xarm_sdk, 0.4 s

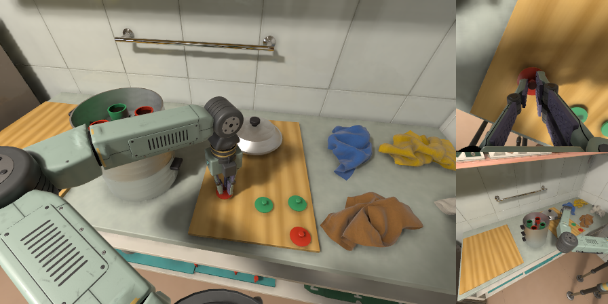R 626 -45 48, 0 0 -100, 26 -96 0, 12. Base. Camera 238 -10 560, 72 -9 -69, -12 -99 0
arm.set_servo_cartesian([625.9, -45.0, 47.7, 179.9, 0.0, 15.3])
arm.set_gripper_position(87)
base.move(0.0, 0.0, 0.0)

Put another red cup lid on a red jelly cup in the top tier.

arm.set_servo_cartesian([628.8, -35.7, 121.4, 179.9, -0.1, 15.3])
arm.set_gripper_position(58)
